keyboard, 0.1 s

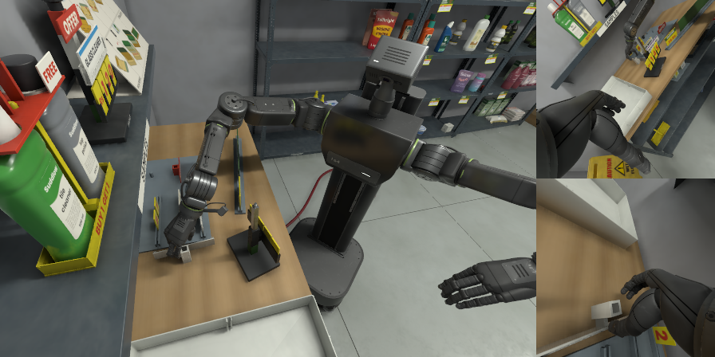R -196 679 401, -15 98 10, -44 3 -90, 46, tips 13 10 105, 20 68 106, 5 68 106, -8 33 55, -18 33 50. L 414 461 201, 0 100 -1, 100 0 -4, 81, tips 13 10 103, 18 -89 104, 3 -90 105, -11 -90 102, -24 -88 86. Base. Camera 1609, 5 70 72, 100 -7 0

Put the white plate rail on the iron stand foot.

R> k1 q6 l1 x1
